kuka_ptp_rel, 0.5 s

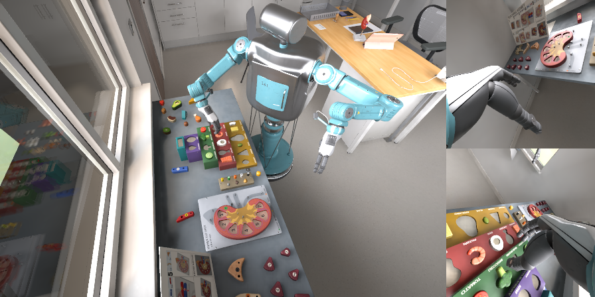R joints 57 29 -32 98 72 -91 -27, 518 -137 168, 0 0 -100, 31 95 0, 53, tips 15 13 124, 24 81 125, 6 81 125. L joints 42 82 -18 125 64 -83 52, 459 406 243, 0 0 -100, -96 -26 0, 96, tips 15 12 123, 21 -106 124, 4 -106 125. Torso joints 270. Base. Camera 1118 420 1032, -47 -39 -79, -60 80 -4

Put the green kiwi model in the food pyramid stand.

R: PTP_REL {A1 -5.54, A2 10.28, A3 7.80, A4 -3.88, A5 -1.30, A6 5.20, A7 1.30}
R: GRIP(54.1)
L: PTP_REL {A1 -0.05, A2 0.13, A3 0.03, A4 -0.10, A5 0.12, A6 0.15, A7 -0.09}
